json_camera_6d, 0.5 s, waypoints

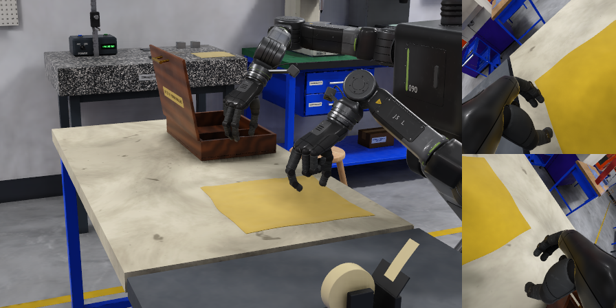R 31 -55 1692, -3 94 34, -72 21 -67, 46, tips 15 16 124, 24 77 126, 6 78 126, -10 40 66, -21 39 59. L 169 60 1383, 0 96 28, 94 -10 34, 44, tips 15 -17 124, 23 -77 125, 6 -76 126, -10 -40 66, -21 -39 60. Base. Camera 535, 0 -96 -28
{"right": {"position": [0.031, -0.055, 1.692], "rotation": [0.698, 0.265, -0.665, -0.715, 0.214, -0.665], "gripper": 0.046, "thumb": [0.015, 0.016, 0.124], "index": [0.024, 0.077, 0.126], "middle": [0.006, 0.078, 0.126], "ring": [-0.010, 0.040, 0.066], "little": [-0.021, 0.039, 0.059]}, "left": {"position": [0.169, 0.060, 1.383], "rotation": [-0.349, -0.264, 0.899, 0.937, -0.098, 0.335], "gripper": 0.044, "thumb": [0.015, -0.017, 0.124], "index": [0.023, -0.077, 0.125], "middle": [0.006, -0.076, 0.126], "ring": [-0.010, -0.040, 0.066], "little": [-0.021, -0.039, 0.060]}, "base": [0.000, 0.000, 0.000]}

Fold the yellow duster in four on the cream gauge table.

{"right": {"position": [0.084, -0.004, 1.601], "rotation": [0.345, 0.263, -0.901, -0.939, 0.097, -0.331], "gripper": 0.047, "thumb": [0.015, 0.016, 0.124], "index": [0.024, 0.077, 0.126], "middle": [0.006, 0.077, 0.126], "ring": [-0.010, 0.040, 0.066], "little": [-0.022, 0.040, 0.059]}, "left": {"position": [0.169, 0.060, 1.382], "rotation": [-0.349, -0.264, 0.899, 0.937, -0.097, 0.335], "gripper": 0.045, "thumb": [0.015, -0.017, 0.124], "index": [0.023, -0.076, 0.125], "middle": [0.006, -0.077, 0.126], "ring": [-0.010, -0.040, 0.065], "little": [-0.021, -0.040, 0.059]}, "base": [0.000, 0.000, 0.000]}
